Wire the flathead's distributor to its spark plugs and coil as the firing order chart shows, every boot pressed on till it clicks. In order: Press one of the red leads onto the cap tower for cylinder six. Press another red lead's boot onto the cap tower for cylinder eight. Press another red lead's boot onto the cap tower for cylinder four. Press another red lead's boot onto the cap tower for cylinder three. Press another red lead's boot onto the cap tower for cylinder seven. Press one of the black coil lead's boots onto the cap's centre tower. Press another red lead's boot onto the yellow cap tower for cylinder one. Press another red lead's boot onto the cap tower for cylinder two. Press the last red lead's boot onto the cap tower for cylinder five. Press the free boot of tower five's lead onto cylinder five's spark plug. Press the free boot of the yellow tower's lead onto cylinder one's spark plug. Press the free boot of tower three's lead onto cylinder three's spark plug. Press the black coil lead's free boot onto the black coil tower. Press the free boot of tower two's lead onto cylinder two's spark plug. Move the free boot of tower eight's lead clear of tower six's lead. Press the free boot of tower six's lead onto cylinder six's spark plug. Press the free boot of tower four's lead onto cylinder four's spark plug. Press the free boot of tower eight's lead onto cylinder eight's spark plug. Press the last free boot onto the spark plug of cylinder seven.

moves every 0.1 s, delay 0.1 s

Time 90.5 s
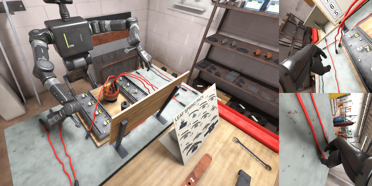C543 R373689377458579546426500433016t515525624i515568625m507544574r490541566l479539559e358617421 L516640466511599514423500563016t516475624i515431625m506456574r490459565l479460559e489589555

R490480510
R487481514
R481487520501500501500
R476494526
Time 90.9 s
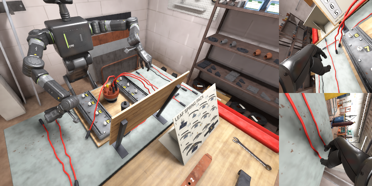C543 R369681381458579545426500433017t515524624i515569625m507544574r490541566l479539559e346609416 L516640466511599514423500563016t516475624i515431625m506456574r490459565l479460559e489589555

R474499529502501501500
R474499529e471489494
R479500524502500501500e481487497
R484500518e488491498
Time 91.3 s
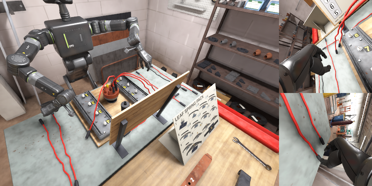C543 R359681393458578547426500433017t515524624i515569625m507544574r490541566l479539559e333604413 L516640466511598514423500563016t516475624i515431625m506456574r490459565l479460559e489589555

R491500511
hold
R498499502
R499499501
